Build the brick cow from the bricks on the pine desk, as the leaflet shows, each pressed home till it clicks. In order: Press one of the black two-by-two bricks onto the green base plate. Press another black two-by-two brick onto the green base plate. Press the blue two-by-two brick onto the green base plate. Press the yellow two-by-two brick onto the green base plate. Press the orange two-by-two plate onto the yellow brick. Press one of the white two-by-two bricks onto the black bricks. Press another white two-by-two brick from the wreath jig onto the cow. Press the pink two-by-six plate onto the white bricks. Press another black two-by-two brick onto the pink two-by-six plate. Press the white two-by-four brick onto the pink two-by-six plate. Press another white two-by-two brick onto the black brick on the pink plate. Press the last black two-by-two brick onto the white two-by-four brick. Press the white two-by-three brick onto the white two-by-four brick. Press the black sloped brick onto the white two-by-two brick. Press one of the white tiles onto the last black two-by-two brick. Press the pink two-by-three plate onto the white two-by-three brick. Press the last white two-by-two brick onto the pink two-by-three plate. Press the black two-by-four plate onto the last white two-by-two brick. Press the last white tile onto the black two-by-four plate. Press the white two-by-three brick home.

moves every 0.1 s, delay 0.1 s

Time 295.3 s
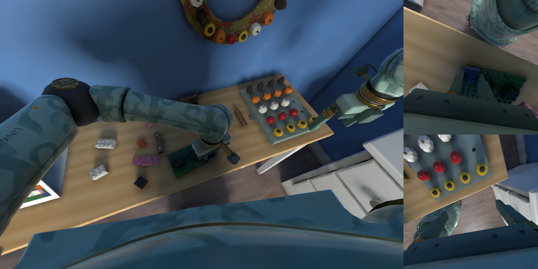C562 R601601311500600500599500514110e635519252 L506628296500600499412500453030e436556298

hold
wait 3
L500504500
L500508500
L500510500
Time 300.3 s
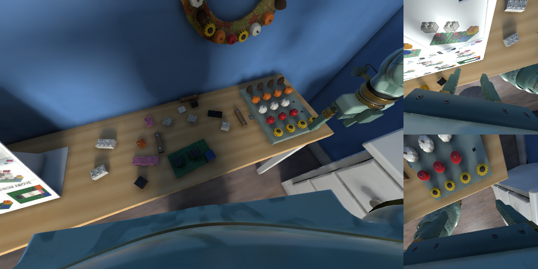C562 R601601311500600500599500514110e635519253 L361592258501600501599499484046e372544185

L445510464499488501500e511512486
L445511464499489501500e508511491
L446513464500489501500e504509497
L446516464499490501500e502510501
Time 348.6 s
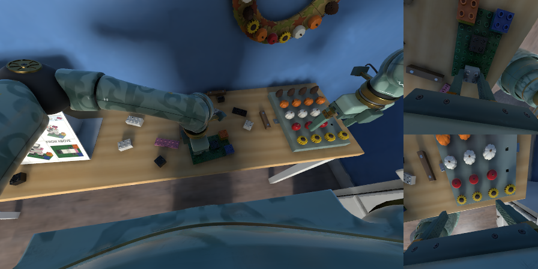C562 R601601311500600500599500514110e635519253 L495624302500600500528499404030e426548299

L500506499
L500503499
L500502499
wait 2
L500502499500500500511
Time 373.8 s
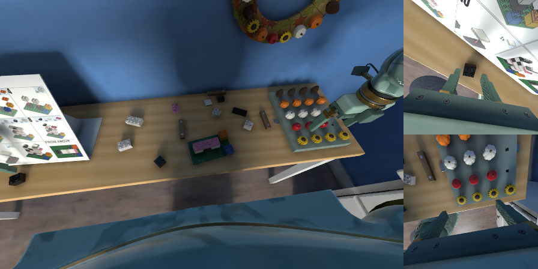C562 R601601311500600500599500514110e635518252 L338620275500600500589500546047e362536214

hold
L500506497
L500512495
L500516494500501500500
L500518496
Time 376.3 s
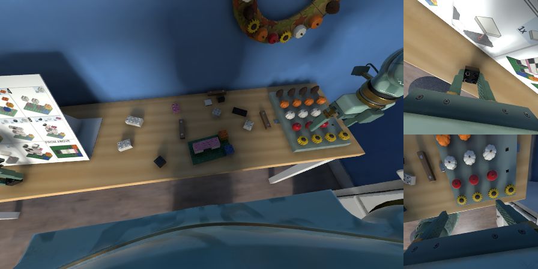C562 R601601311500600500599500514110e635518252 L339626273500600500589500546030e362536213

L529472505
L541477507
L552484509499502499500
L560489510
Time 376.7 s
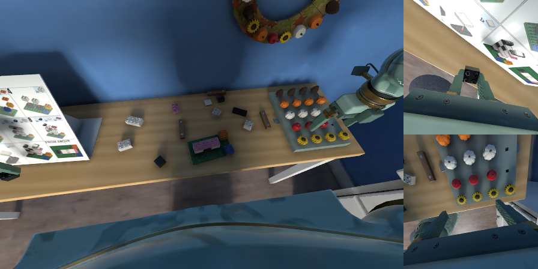C562 R601601311500600500599500514110e635518253 L353615276499600501590501545030e363535209

L563493511500502499500
L564496511500503499500
L563497510
L563497510500502499500
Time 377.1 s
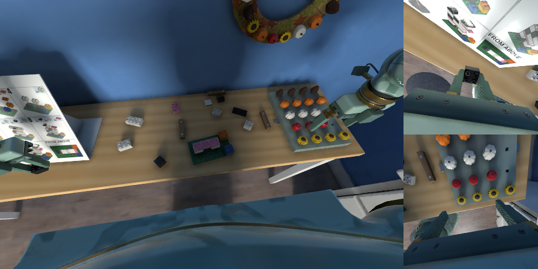C562 R601601311500600500599500514110e635518253 L379612281499600500591501541030e362535216

L563497511500503499500
L563497511500503499500e502504547
L563497510499503499500
L562496511500503500500
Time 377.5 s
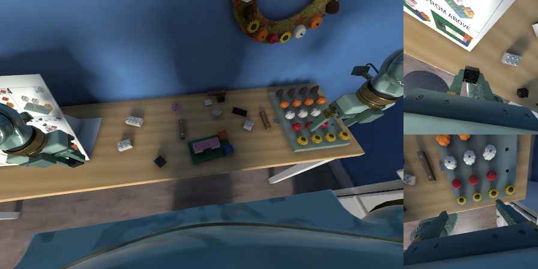C562 R601601311500600500599500514110e635518253 L403611285499600501592500538030e362537229

L563497510
L563496510500502499500
L562496511500503499500
L562496511500503499500
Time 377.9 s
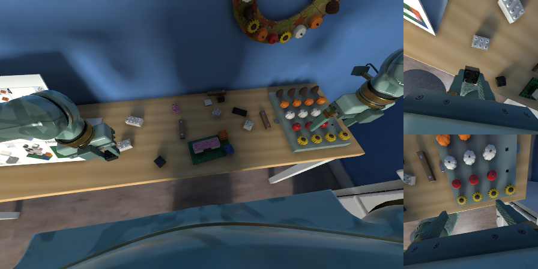C562 R601601311500600500599500514110e635518253 L430609290499600501594501535030e369539256

L562496511500502499500
L562496511500502499500
L562497511500502500500
L562497511500502500500
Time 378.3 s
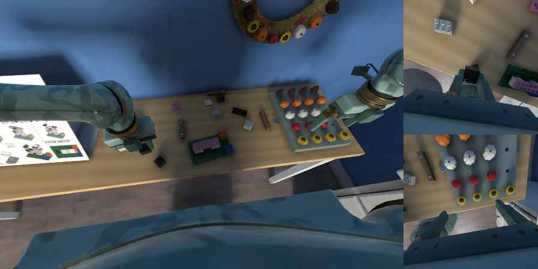C562 R601601311500600500599500514110e635518252 L460608296499600500595501531030e394539286

L559498510501502499500
L553499510
L544501508500501499500
L535503507500501499500
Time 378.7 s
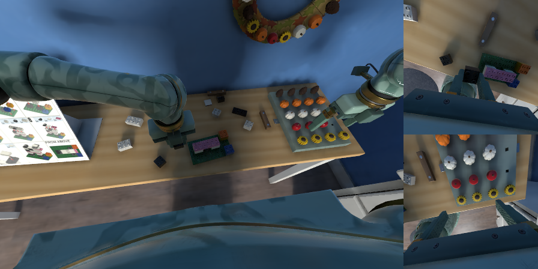C562 R601601311500600500599500514110e635518253 L484607300499600501596501529030e417538297

L525507506
L517509504
L509510502
L504510500
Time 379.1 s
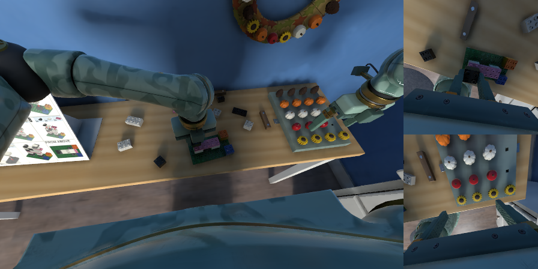C562 R601601311500600500599500514110e635518252 L494611302500600501596500528030e425541299

L501508500
L499505500
hold
hold
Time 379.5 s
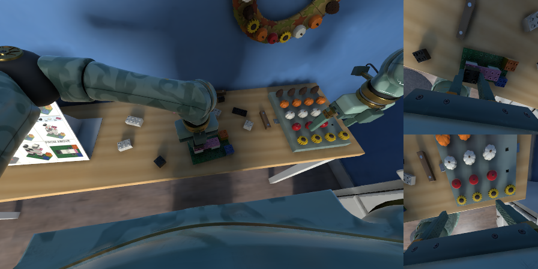C562 R601601311500600500599500514110e635518252 L495614302500600501596500528030e425543299

L500500500
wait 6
L500499499
L499499499
L499499499500501500500
hold
hold
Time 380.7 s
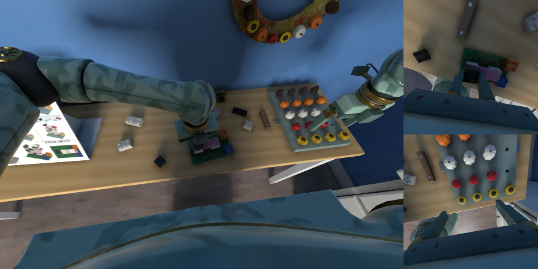C562 R601601311500600500599500514110e635518252 L494614302500600501596500527030e425543299

L501503499
L501506498
L500506498
L500504499
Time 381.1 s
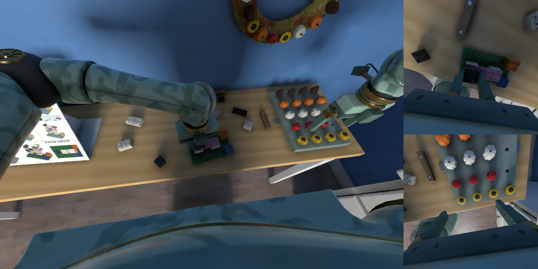C562 R601601311500600500599500514110e635518252 L495616302500600501596500527030e425544299

L500503500
L500502500
hold
hold
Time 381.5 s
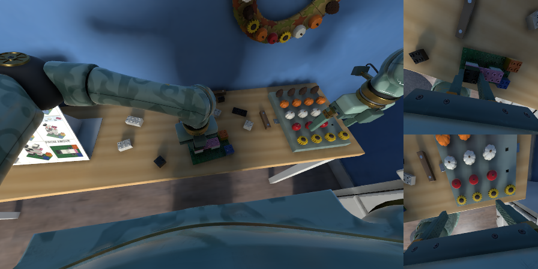C562 R601601311500600500599500514110e635518253 L495617302500600501596500527030e425545299

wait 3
L499505499
L499509500
L499510500
L499510500
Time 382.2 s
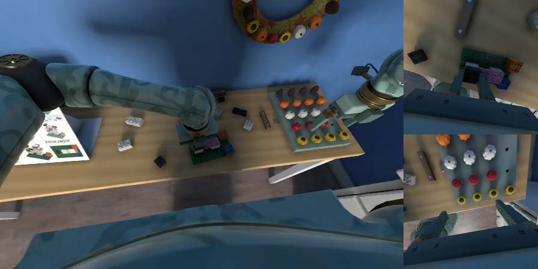C562 R601601311500600500599500514110e635518253 L495618302500600501596500527030e425546299

L499511500
hold
L499507500e499508499
L499503499
L499502499
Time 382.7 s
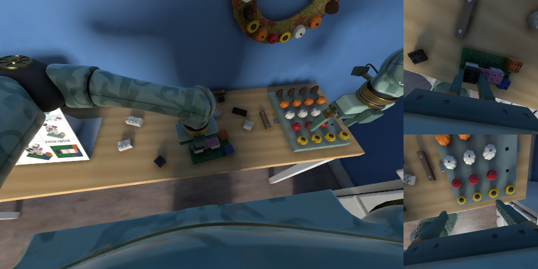C562 R601601311500600500599500514110e635518253 L495617302500600501596500527030e425546299

hold
hold
hold
L499502500500500500511
hold
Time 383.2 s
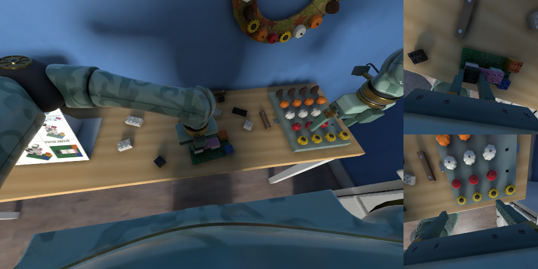C562 R601601311500600500599500514110e635518252 L495618302500600501596500527041e425546299

hold
hold
L500498499
L500493499
L499487500500501500505
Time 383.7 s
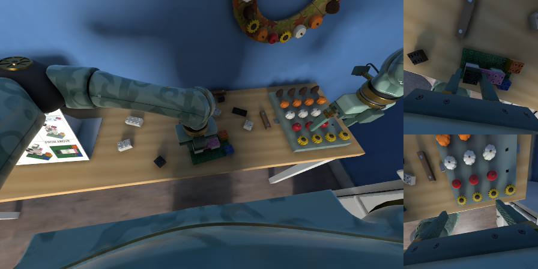C562 R601601311500600500599500514110e635518252 L495618302500600501596500527041e425546299

L496480502500504500500
L490476505500509500500
L479479510500517500500
L469484515500523500500
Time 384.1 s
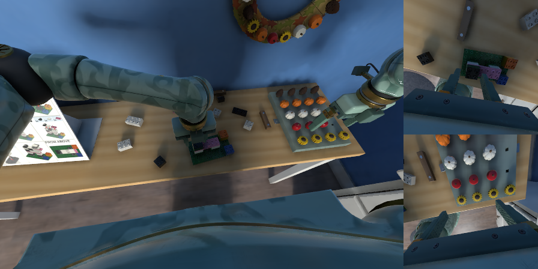C562 R601601311500600500599500514110e635518252 L493610303500600501598500521046e422541299

L464491518500527501500
L464495518500530501500e469509487
L465499518500531500500
L466500517500531500500
